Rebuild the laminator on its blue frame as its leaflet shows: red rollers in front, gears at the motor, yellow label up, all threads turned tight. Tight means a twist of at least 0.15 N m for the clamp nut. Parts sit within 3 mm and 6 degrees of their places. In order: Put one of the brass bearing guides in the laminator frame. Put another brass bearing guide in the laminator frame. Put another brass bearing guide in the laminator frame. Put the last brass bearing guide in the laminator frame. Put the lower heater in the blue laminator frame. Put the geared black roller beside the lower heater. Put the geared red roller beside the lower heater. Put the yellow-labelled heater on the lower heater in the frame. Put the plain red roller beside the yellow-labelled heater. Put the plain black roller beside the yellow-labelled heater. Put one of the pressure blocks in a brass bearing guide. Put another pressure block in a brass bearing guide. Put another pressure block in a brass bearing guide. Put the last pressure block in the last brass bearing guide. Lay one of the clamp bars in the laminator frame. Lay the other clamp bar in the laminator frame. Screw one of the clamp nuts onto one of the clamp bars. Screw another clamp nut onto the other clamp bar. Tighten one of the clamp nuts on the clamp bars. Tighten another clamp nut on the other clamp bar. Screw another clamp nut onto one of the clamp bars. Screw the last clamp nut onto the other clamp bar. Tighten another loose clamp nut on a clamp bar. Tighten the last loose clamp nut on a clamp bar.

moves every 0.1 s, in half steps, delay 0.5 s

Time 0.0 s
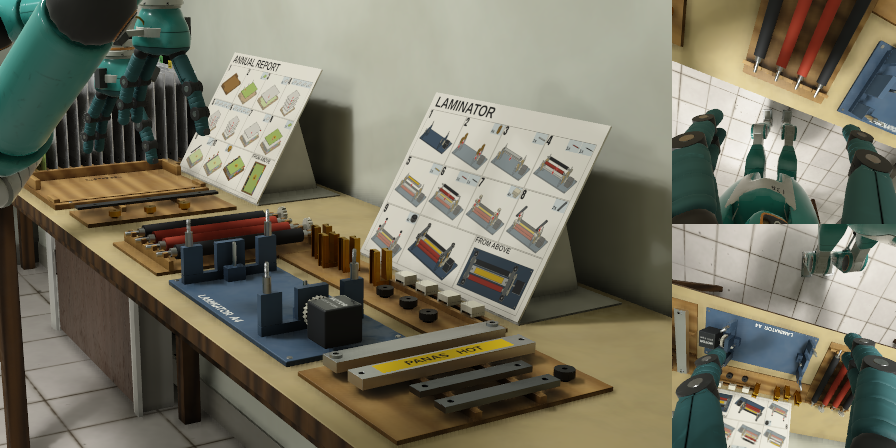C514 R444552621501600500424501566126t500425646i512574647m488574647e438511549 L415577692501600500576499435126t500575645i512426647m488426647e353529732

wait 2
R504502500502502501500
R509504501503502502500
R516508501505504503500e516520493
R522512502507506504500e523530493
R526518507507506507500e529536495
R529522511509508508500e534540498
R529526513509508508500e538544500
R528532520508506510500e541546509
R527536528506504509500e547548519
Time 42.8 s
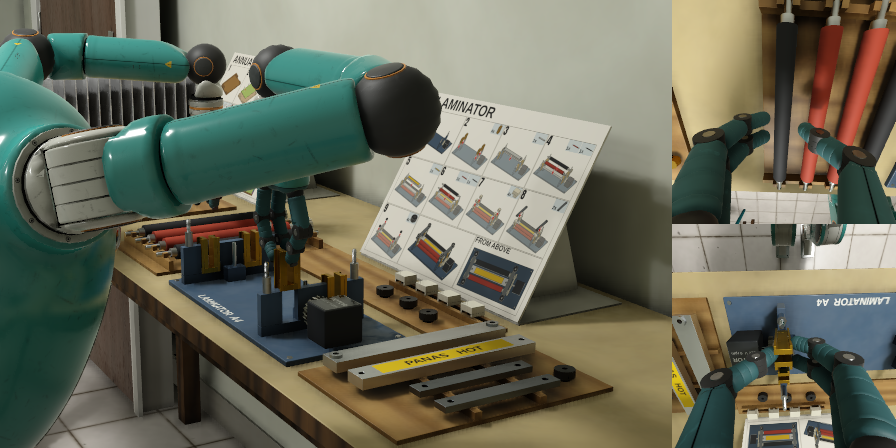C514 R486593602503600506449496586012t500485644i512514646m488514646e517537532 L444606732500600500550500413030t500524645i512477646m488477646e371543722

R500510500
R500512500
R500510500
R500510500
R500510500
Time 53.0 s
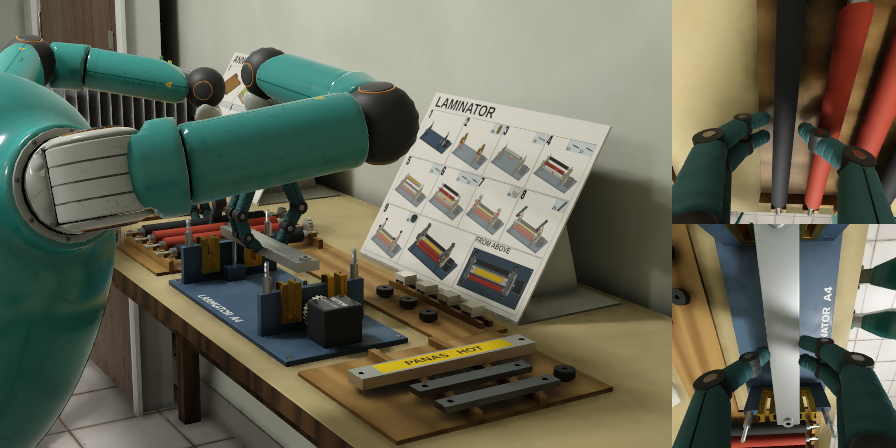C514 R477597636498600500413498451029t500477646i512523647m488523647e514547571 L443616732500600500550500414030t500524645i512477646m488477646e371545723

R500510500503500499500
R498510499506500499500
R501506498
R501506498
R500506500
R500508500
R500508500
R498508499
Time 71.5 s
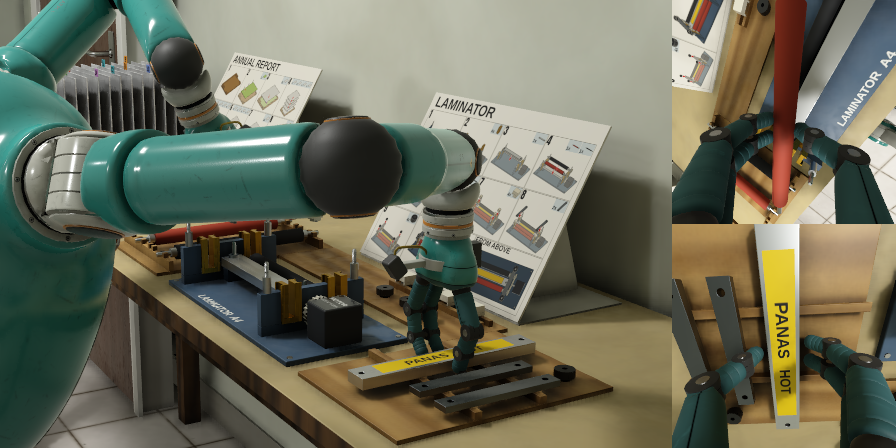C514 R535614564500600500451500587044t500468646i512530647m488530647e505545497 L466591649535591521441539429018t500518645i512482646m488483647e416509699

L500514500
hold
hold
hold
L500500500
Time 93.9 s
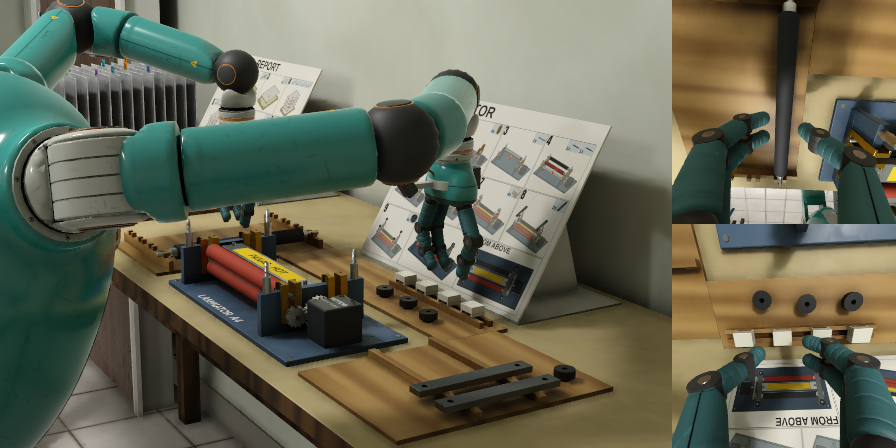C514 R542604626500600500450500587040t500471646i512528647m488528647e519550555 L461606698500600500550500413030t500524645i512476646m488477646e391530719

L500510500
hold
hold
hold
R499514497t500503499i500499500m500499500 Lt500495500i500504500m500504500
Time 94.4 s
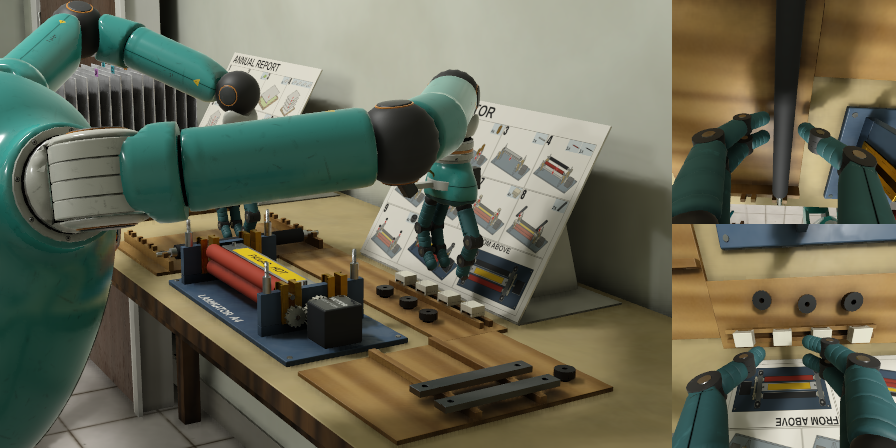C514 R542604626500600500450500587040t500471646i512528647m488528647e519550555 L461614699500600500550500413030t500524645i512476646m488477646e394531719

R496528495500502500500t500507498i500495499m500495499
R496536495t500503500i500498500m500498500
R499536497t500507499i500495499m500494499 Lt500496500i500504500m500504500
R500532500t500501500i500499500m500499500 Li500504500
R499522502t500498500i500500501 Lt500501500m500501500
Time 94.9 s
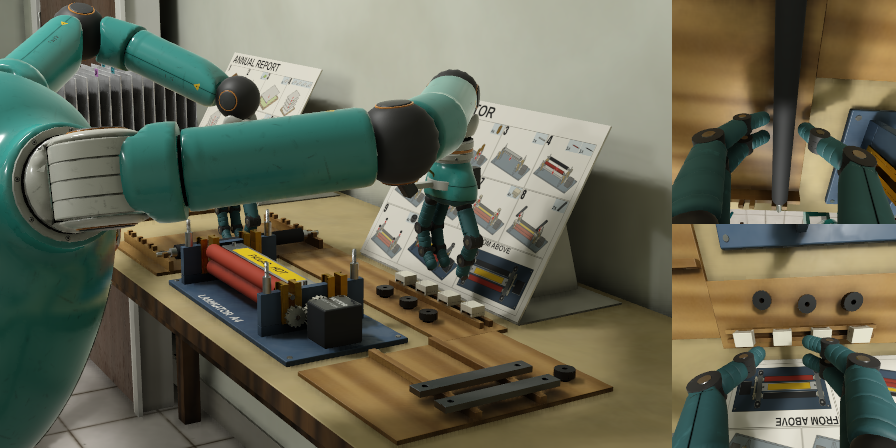C514 R541605626500600501450500587040t500471646i512528647m488528647e519550555 L461616699500600500550500413029t500523645i512477646m488477646e394532719

R500510500t500496501i500501501 Lt500492497i500505498m500505498
L500498500t500484493i500510496m500511496
L500486500t500480491i500513495m500513495
L500466500t500482493
L500436500t500483493
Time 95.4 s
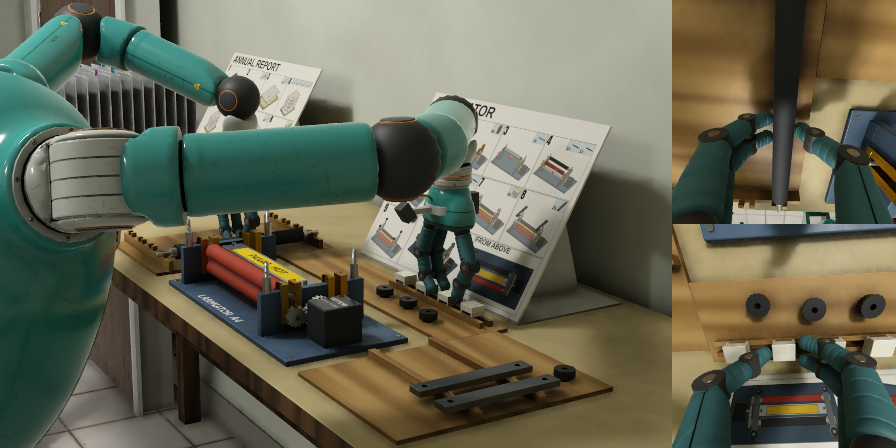C514 R541614625500600500451500587030t500477645i512524646m488524646e519555554 L461616699500600500550500413021t500520646i512481647m488481646e394532719

L502414497500502500500
L506406483497516505500t500484494e503468488
L514412466494532510500e525466482
L522432450491544511500t500485494e546472479
L526454439490548513500i500512496m500512496
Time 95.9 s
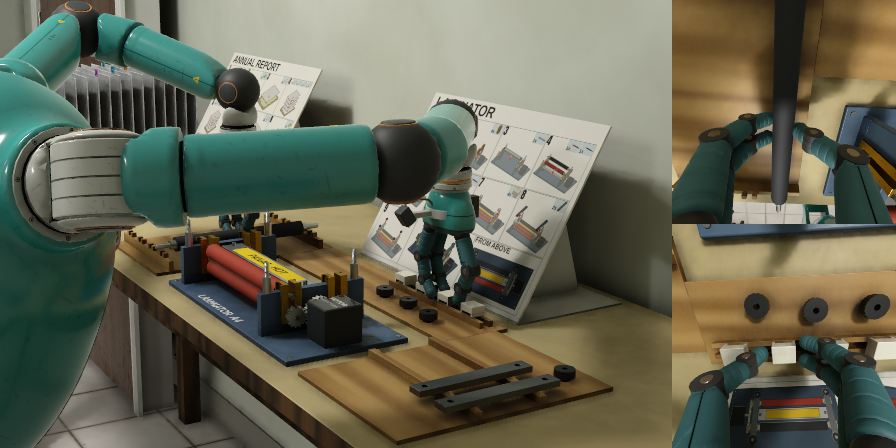C514 R541614625500600500451500587034t500474646i512525647m488524646e519555554 L461611699500600500550500413018t500517645i512482646m488482646e393531719

L528470435487550513500
L528480435485550512500t500486494i500511496
L527488434484550511500m500511496
L526492436482550510500
L527494437480550509500e560504471
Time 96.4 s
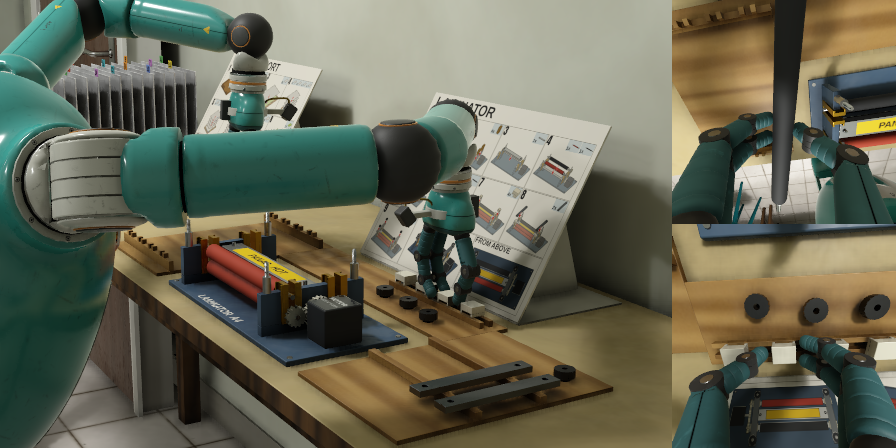C514 R541614625500600500451500587034t500474646i512525647m488524646e519555554 L465588689492600495522497402018t500517645i512482646m488482646e400523714

L527494437479548508500
L527494437478548505500
L527496437478548505500
L528498435475546506500
L529502431475546506500e560522457
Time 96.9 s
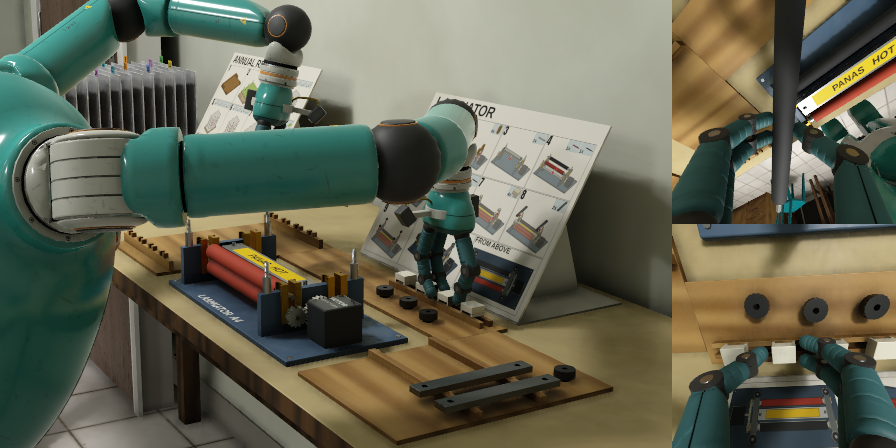C514 R541614625500600500451500587034t500474646i512525647m488524646e519555554 L472585673478597488480483403018t500517645i512482646m488482646e414523709

L529516431474546505500e558530456
L528532432473544502500e558538456
L522548450477532502500
L516556467486520501500
L507550485493510500500
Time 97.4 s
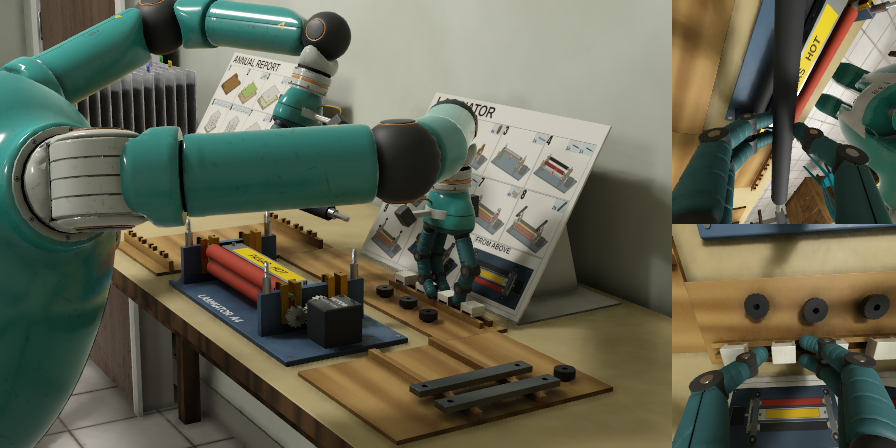C514 R541614625500600500451500587034t500474646i512525647m488524646e519555554 L480585653464591480439461431018t500517645i512482646m488482646e434529697

L502532497
L500514500
L500504500
hold
hold
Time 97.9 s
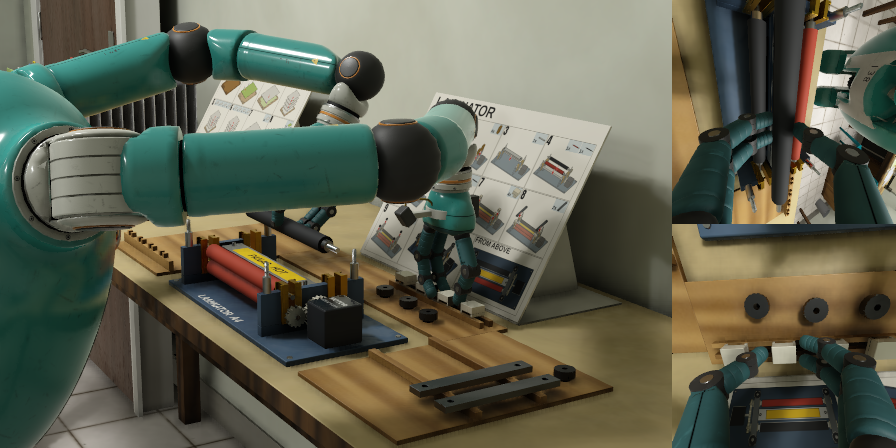C514 R541614625500600500451500587034t500474646i512525647m488524646e519555554 L485596641457587475425450457018t500517645i512482646m488482646e444538690

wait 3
L502500501
L502504504
L502508504501498498500
L501510503
L500508500
L500506500
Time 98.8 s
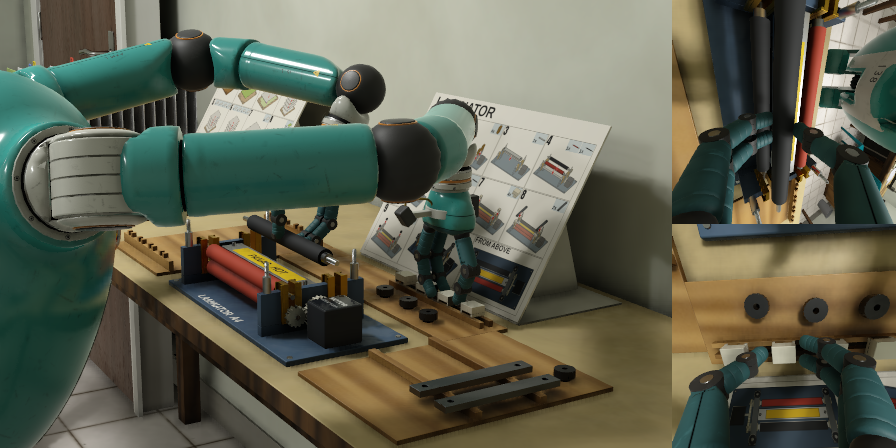C514 R541614625500600500451500587034t500474646i512525647m488524646e519555554 L485599641457587475425450457018t500517645i512482646m488482646e445541690

L500506500
L500508500
L500510500
L501510498
L500510500
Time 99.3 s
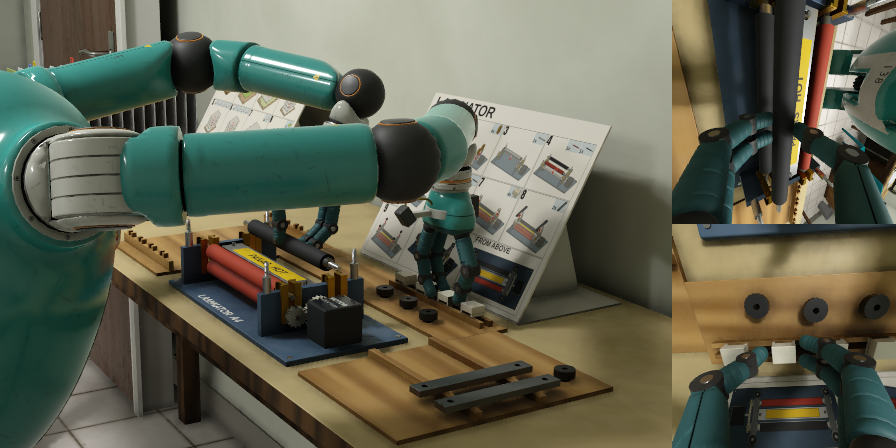C514 R541614625500600500451500587034t500474646i512525647m488524646e519555554 L485601641457587475425451456018t500517645i512482646m488482646e445542690

L500510500
L500510500
L500510500
L502510501
L500510500
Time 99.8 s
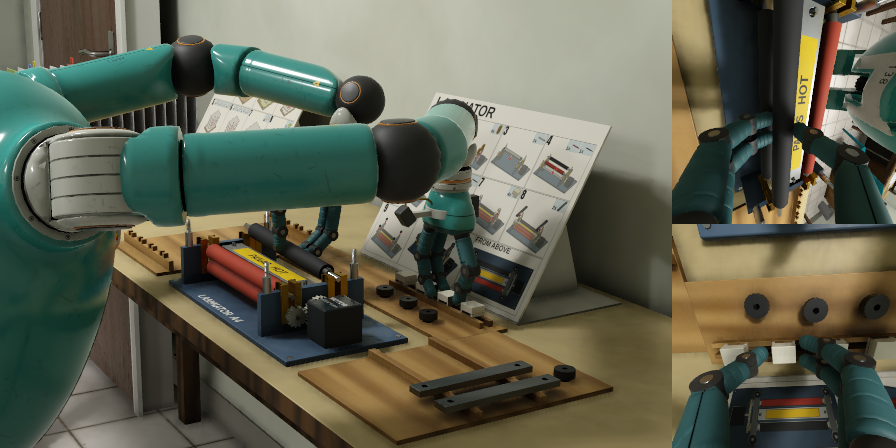C514 R541614625500600500451500587034t500474646i512525647m488524646e519555554 L485604641457587475425451456018t500517645i512481646m488482646e445543690

L500510500
L500510500
L500508500
L500498500i500512495m500512496
hold
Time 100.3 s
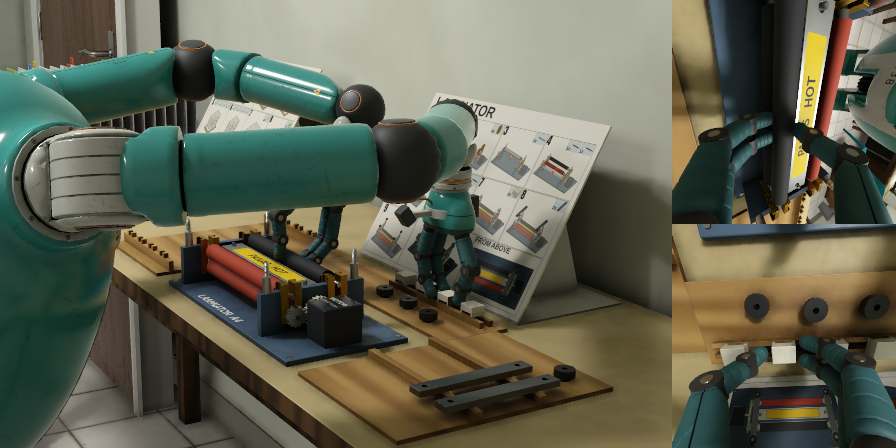C514 R541614625500600500451500587034t500474646i512525647m488524646e519555554 L485607641457587475425451456018t500517645i512482646m488481646e445545690

hold
hold
hold
hold
Rt500504500i500495500m500497501 L500500500t500489496i500509497m500509497
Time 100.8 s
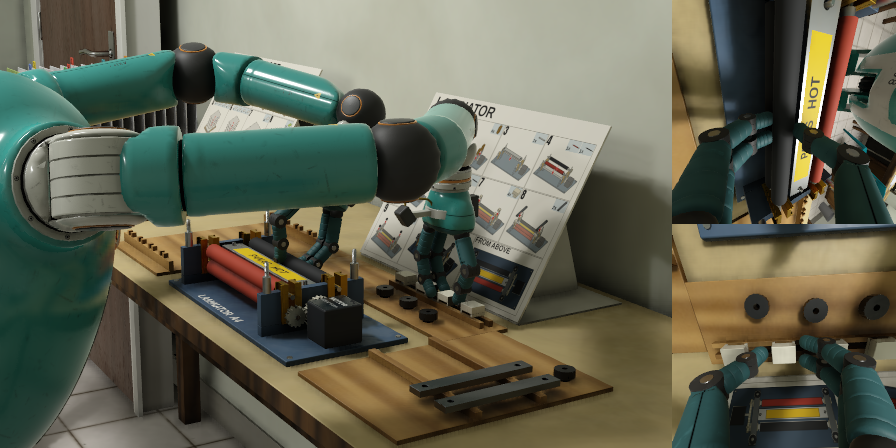C514 R541614625500600500451500587034t500474646i512525647m488524646e519555554 L485608641457587475425451456018t500517645i512482646m488482646e445546690

Rt500505500m500496501 Lt500496499i500503499m500503499
Rt500505500i500494500m500496500 Lt500501500i500499500m500499500
Rt500501500i500499500m500499500 Lt500502500i500498500m500498500
Rt500506499i500495499m500495499 Lt500503500i500497500m500497500
Rt500510497i500492498m500492498 Lt500503500
Rt500512496i500490497m500490497 Lt500503500
Rt500510496i500492497m500492497 Lt500503500
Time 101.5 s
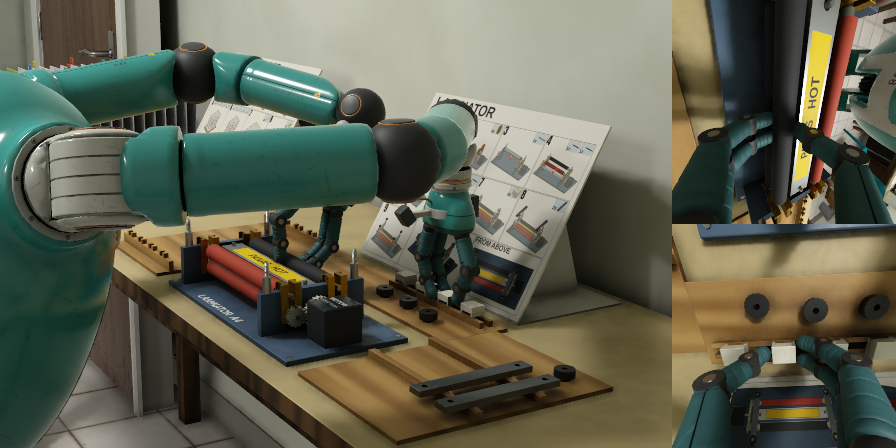C514 R541614625500600500451500587027t500477645i512521647m488522647e519555554 L485608641457587475425451456019t500518645i512481646m488481646e445546690

R500498500t500509497m500493498 L500498500t500503500i500499500
R500484500t500508498i500493498 L503486502m500499500
R500466500m500494498 L507470507502498501500
R497440498 L510454522510486499500
R489420495t500507497i500494498 L505448538518472497500
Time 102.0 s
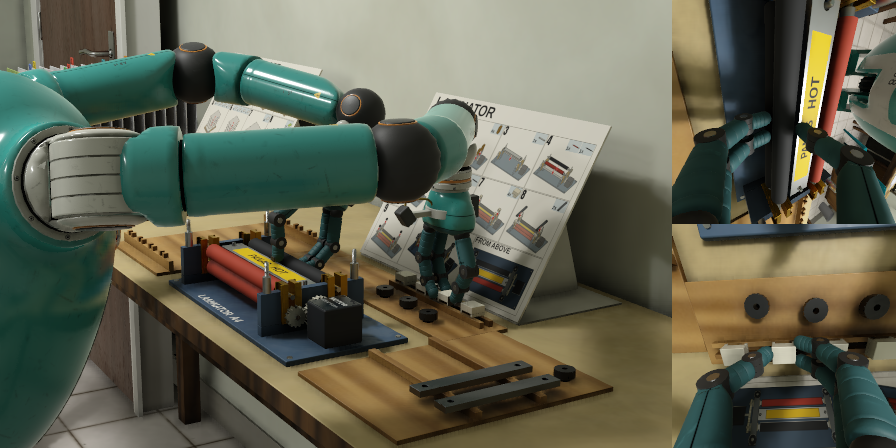C514 R541614625500600500451500587021t500480645i512519647m488519646e519555554 L485608641457587475425451456027t500522645i512478646m488478646e445546690

R468414487t500507498m500495499 L496460552524460499500
R444422477t500506498i500495499m500496499e498458468 L488476558527454498500
R422442466501500503500e499464452 L486482557526454495500
R411460461 L487484555525454494500
R403474459 L487486555525452494500e455464527
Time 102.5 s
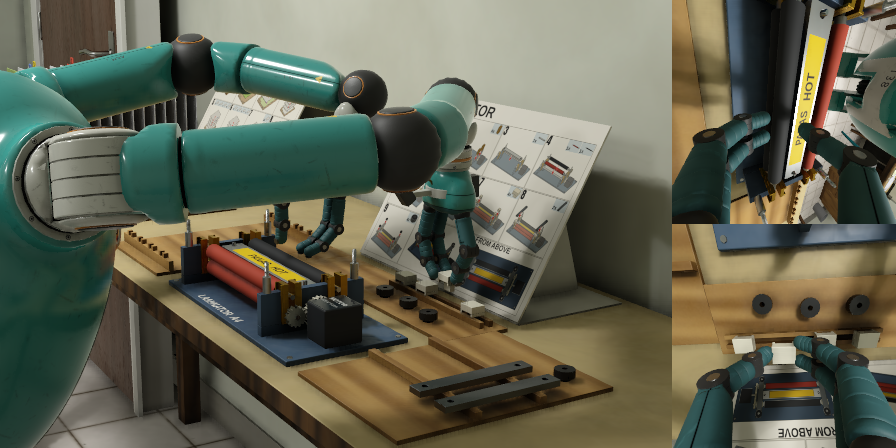C514 R541604625500600501451500587021t500480646i512518647m488519646e519551553 L487600645460588476428454448030t500524645i512477646m488477646e445542690

R400484460501500503500 L486488553523452493500e454466525
R399486459 L485488552521452492500e455470524
R400488457t500505498 L486488553519450493500
R401496458501500503500m500496499 L486488553517450492500
R407506461 L486488553518450490500
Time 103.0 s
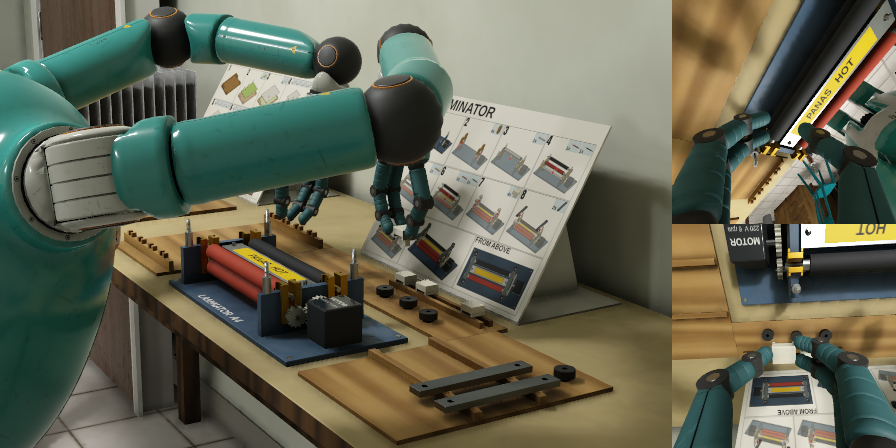C514 R519587616500600501451499587022t500480645i512519647m488519647e518541542 L484594662473595484461474411030t500524645i512477646m488477646e431530700

R426526471 L485486554516450489500
R451544481t500507498 L486486557514450490500
R475544491500500504500m500495499e502512497 L487486560512452488500
R492532497 L486486557510454487500e451486514
R498516499i500494498 L488488546508466491500
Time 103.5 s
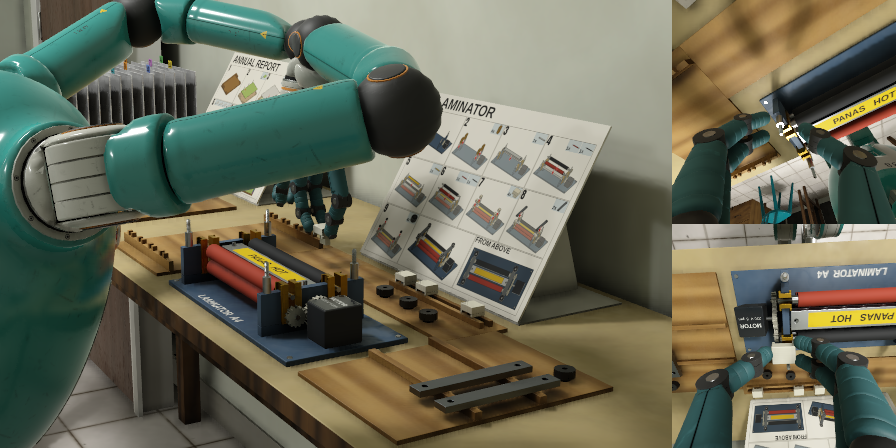C514 R495585606501600503451498587022t500479645i512519647m488519647e518538535 L480591675485599491501491400030t500524645i512477646m488477646e421525706

L492490532504478493500
L497498517
R502500501
Rt500505499i500495499m500496499 L500500500502500501500
hold
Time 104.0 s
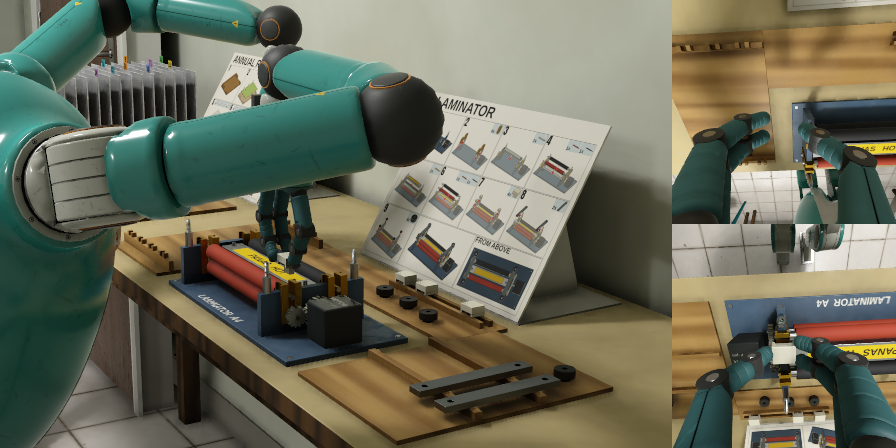C514 R486594602499600503451497587022t500480645i512519647m488519647e518540533 L477587691498600499544500410030t500524645i512477646m488477646e408522711

hold
Ri500496498
Rm500497499
Rt500504499i500497499
hold
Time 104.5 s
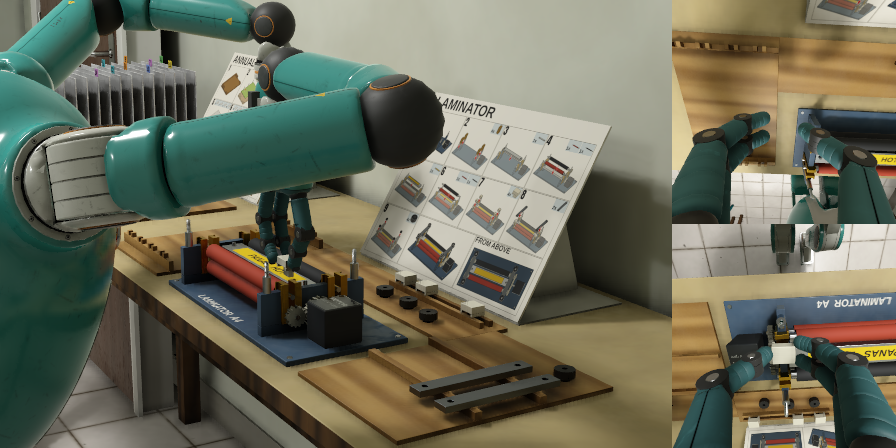C514 R486594602499600503451497587022t500479645i512519647m488519647e518541533 L476586694500600500550500413030t500524645i512477646m488477646e404521712

R497502498500498500500
R496506495500496500500i500496499
R498508496
R501508498
R503508502
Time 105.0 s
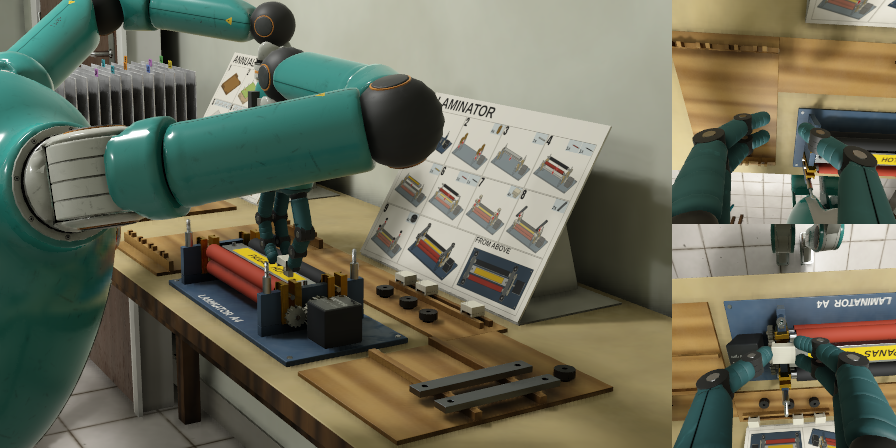C514 R486594602499600503451497587022t500479646i512519647m488519647e518541533 L476586694500600500550500413030t500524645i512477646m488477646e404521712

R503508502
R502508501
R498508499
R498508499
R500508500
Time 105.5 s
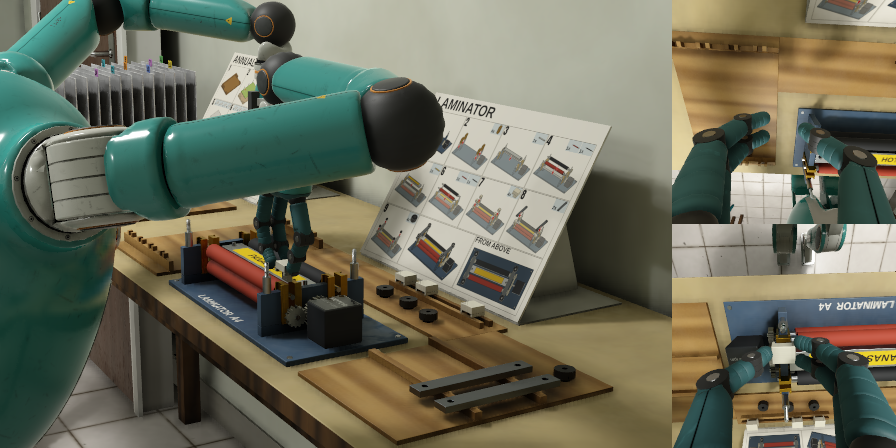C514 R486596602499600503449497586022t500479646i512519647m488519647e518541533 L476586694500600500550500413030t500524645i512477646m488477646e404521712

R500508500
R500508500
R500508500
R500506500
R500506500
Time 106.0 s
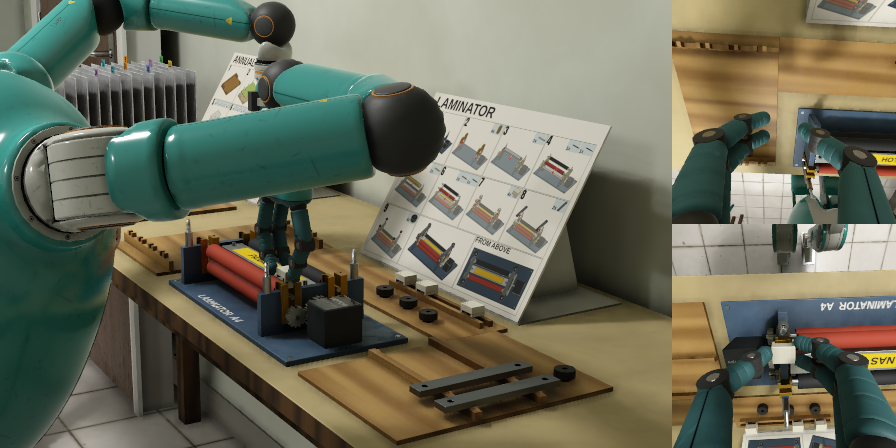C514 R486598602499600503449497586022t500479646i512519647m488519647e518543533 L476586694500600500550500413030t500524645i512477646m488477646e404521712

R500506500
R500500500
hold
hold
hold
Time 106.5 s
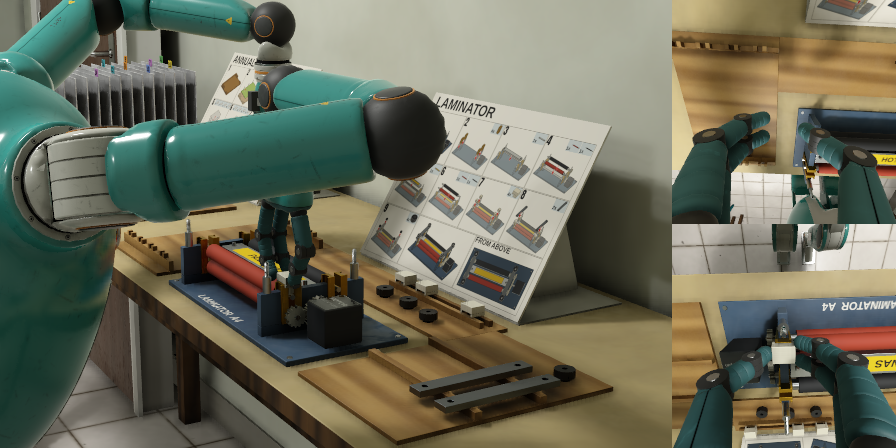C514 R486600602499600503449497586022t500479646i512519647m488519647e518544533 L476586694500600500550500413030t500524645i512477646m488477646e404521712

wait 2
Ri500497499m500498499 L501500498t500502500i500498500m500498500
Rt500502500i500499500m500499500 L511504490
Rt500499500i500501500m500501500 L527508479
Rt500498500i500502500m500502500 L546514463
Rt500497500i500503500m500503500 L563516447
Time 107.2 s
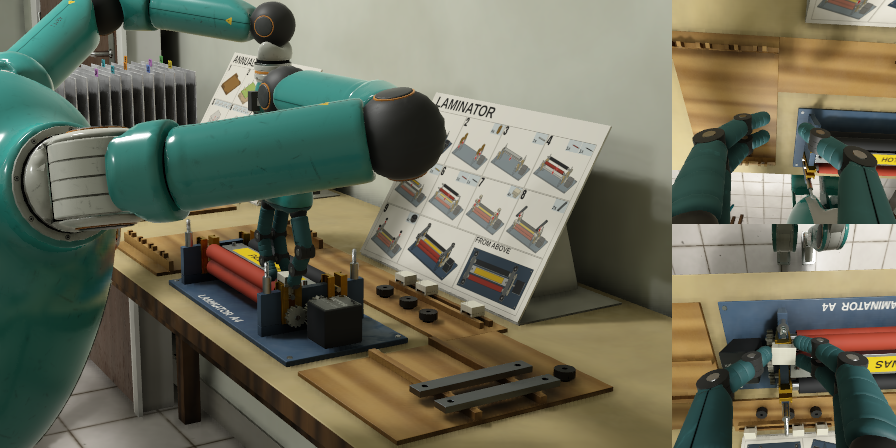C514 R486600602499600503449497586022t500479646i512518647m488519647e519544533 L476586694500600500550500413030t500524645i512477646m488477646e404521712

Rt500496500i500504500m500504500 L574520437
R500498500t500496500i500505500m500504500 L579524433e585508449
R500486500 L583524431e586510440
R503470499 L583522431
R515450502m500501500 L581524433
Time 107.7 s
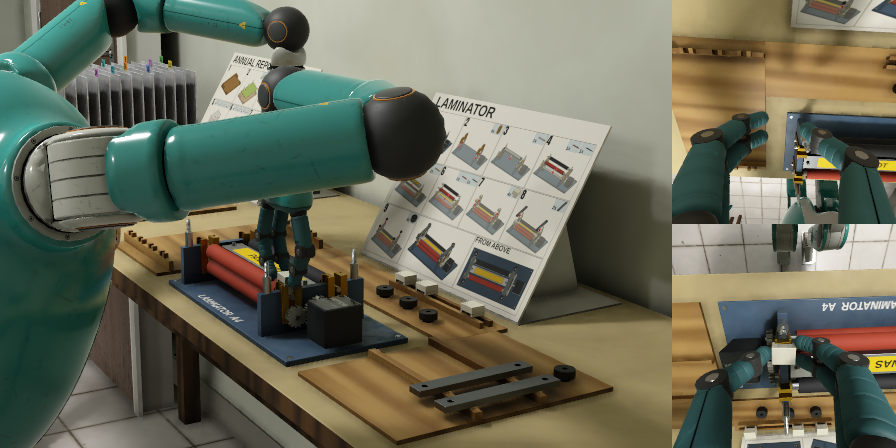C514 R486600602499600503449497586025t500478646i512520647m488520647e519544533 L484588688500600500550500413034t500526645i512475646m488475646e411521710

R535440508 L581524433
R564458514498500499500 L580524432
R590482518 L576524434
R602502518 L566526447
R602512518e502510504 L549530459
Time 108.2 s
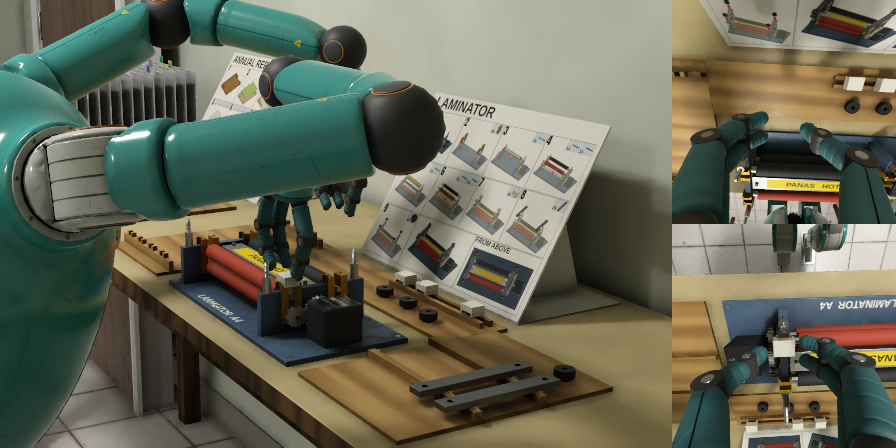C514 R487594602499600503449497586034t500473646i512525647m488525647e518541532 L508595668500600500550501413034t500526645i512475646m488475646e438526691

R601516520499502497500 L528530477
R602514521 L511526493
R602516521499500497500 L502516501
R602516521499500497500 L500506500
R599520519
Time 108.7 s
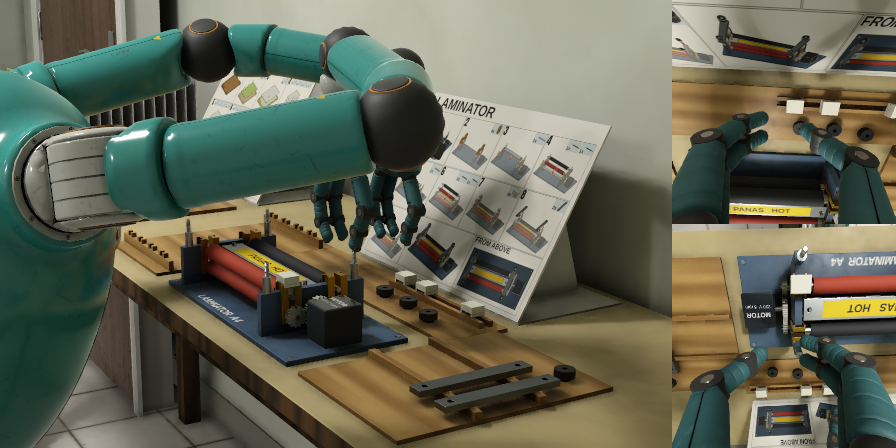C514 R510589606498600502449498586034t500473646i512525647m488525647e518541532 L526602652500600500550501413034t500526645i512475646m488475646e454537670

R590526518498502496500e502512539
R569538514e500510531
R543546510e502520520
R520542505e502520508
R506534501
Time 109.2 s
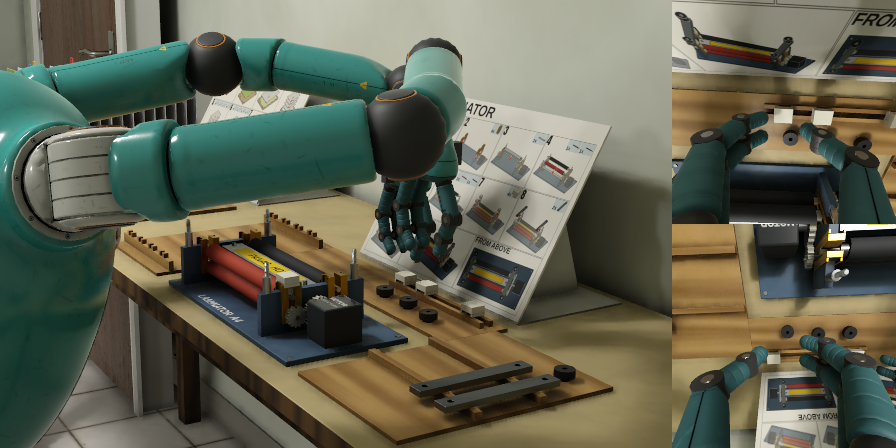C514 R535593611498600501450498587034t500473646i512525647m488525647e519545538 L528606651500600501550500413034t500526645i512475646m488475646e456540668

R502512501
hold
hold
hold
hold
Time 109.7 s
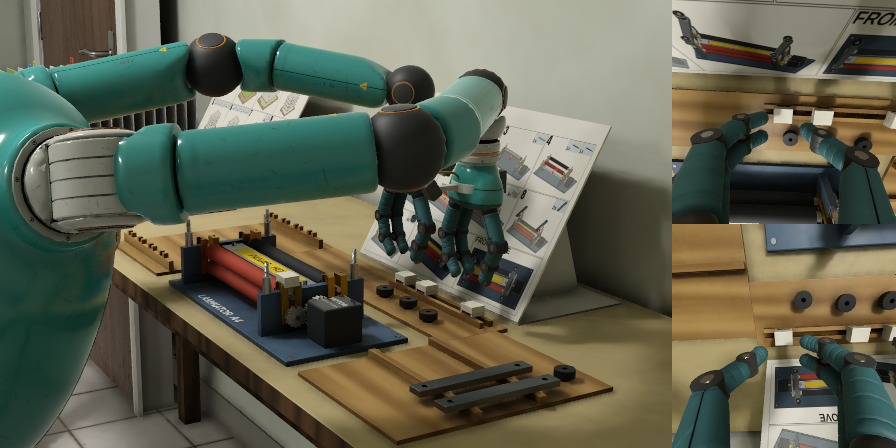C514 R549603613499600500451500587034t500473646i512525647m488525647e520550545 L528606651500600501550500413034t500526645i512475646m488475646e456540668

R498514499 L501514503
R497528498 L501528503
R497536498 L501536503
R498538499 L502536501
R500532500 L500530500
R500522500 L500520500
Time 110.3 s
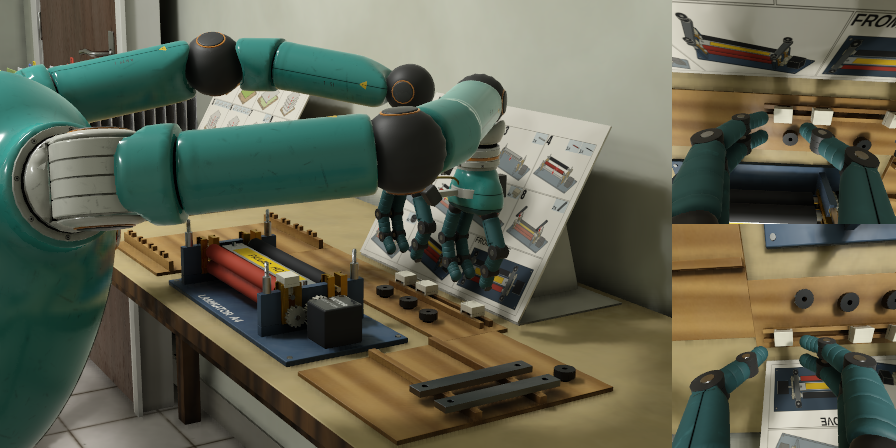C514 R548605613500600500451500587034t500473646i512525647m488525647e520551545 L528607651500600501550500413034t500526645i512475646m488475646e456540669

L500510500
L500504500
hold
R500500500
Rt500506500i500495500m500496500 Lt500496500i500503500m500503500
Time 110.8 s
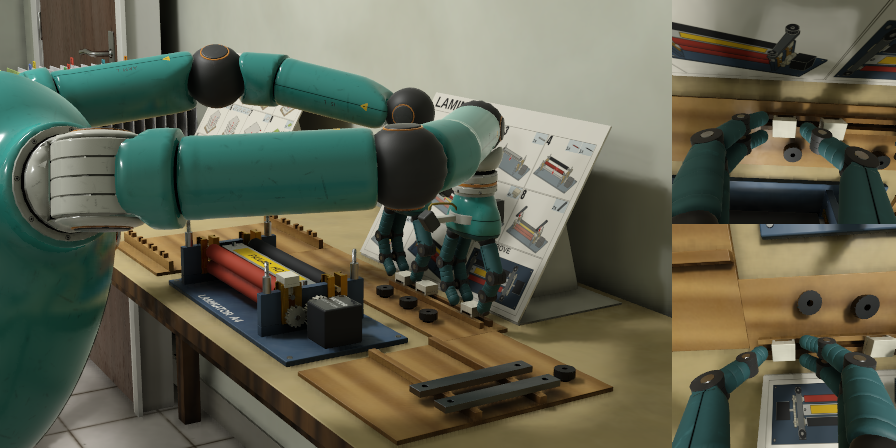C514 R548614613500600500451500587034t500473646i512525647m488525647e520555544 L528615652500600501550500413034t500526645i512475646m488475646e456545669

Ri500494500m500495500 Li500504500m500504500
Rt500506500m500495500 Lt500496500i500504500
Rt500503499i500498499m500498499 Lt500496500i500504500m500504500
Rt500507498i500495499m500495499 Lt500499500i500501500m500501500
Rt500510497i500493498m500494498 Lt500494498i500504499m500504499
Rt500509497m500493498 Lt500488495i500509497m500509497
Rm500494498 Lt500483493i500513495m500513495
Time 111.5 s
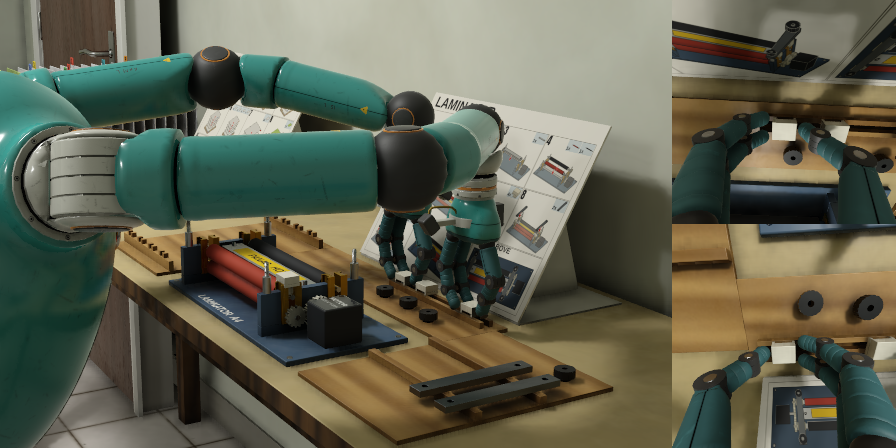C514 R548614613500600500451500587028t500477646i512522647m488522647e520555544 L528616652500600501550500413029t500524645i512477646m488477646e456545669

R500498500t500506497 L500498500t500485494m500512496
R500486500t500506498i500494498m500495499 L500486500t500486495i500512496
R497470501t500505498i500495498 L500468500
R491450499t500507498i500494498 L497444501
R482434498e496462491 L492426502e491452504
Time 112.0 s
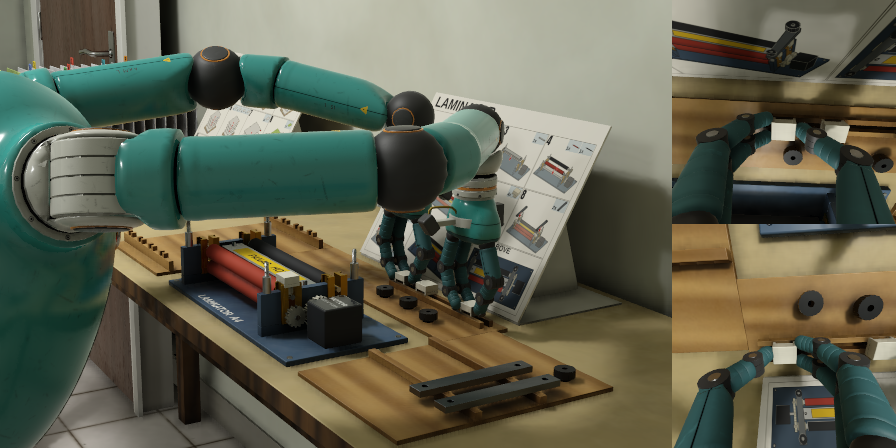C514 R548614613500600500451500587022t500481646i512520647m488520646e520555544 L528616652500600501550500413022t500520644i512480646m488480646e456545669

R462426497m500494498 L474418508
R438428497502500501500 L451420514
R422440497 L430434522
R416446495 L418448527501500503500t500487495i500511497
R413452496501500503500 L408466530
